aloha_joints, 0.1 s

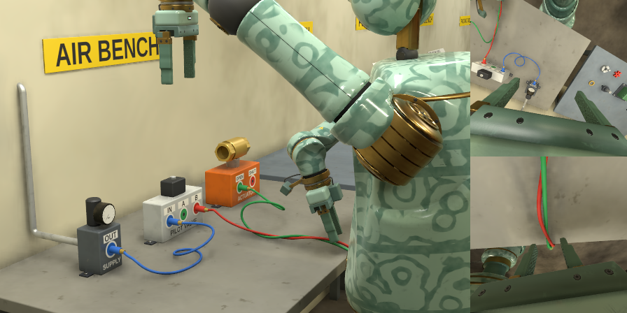R joints 77 78 -103 136 -128 98 29, 218 -315 904, -34 0 -94, -1 -100 0, 45. L joints 136 -1 -105 54 -94 128 -171, 481 -4 1304, 0 0 -100, 0 100 0, 110. Torso joints 359. Base. Camera 7 1237 1434, 27 -94 -22, -96 -28 -1
[2.373, -0.015, -1.832, 0.949, -1.649, 2.226, -2.989, 1.00, 1.350, 1.365, -1.806, 2.370, -2.239, 1.705, 0.508, 0.41, 0.359, 0.000, 0.000, 0.000]

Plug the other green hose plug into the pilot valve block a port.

[2.373, -0.015, -1.832, 0.949, -1.649, 2.226, -2.989, 1.00, 1.301, 1.341, -1.823, 2.337, -2.263, 1.645, 0.534, 0.41, 0.359, 0.000, 0.000, 0.000]
